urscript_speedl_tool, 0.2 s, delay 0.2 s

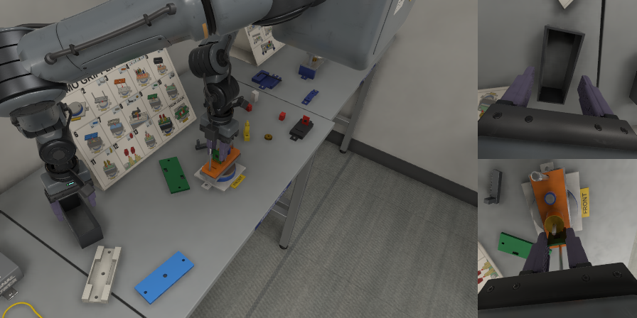R 3 757 809, 0 100 0, 84 0 -54, 29. L -336 781 610, -1 100 0, -78 -1 -62, 70. Base. Camera 858, 6 69 72, 100 -8 0

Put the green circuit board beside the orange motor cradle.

speedl(in_tool([-0.001, 0.001, 0.021, 0.00, 0.00, 0.00]), a=5) # right
rq_move(201) # right
speedl(in_tool([0.000, 0.000, 0.000, 0.00, 0.00, 0.00]), a=5) # left
rq_move(65) # left
set_base([0.000, 0.000, 0.00])
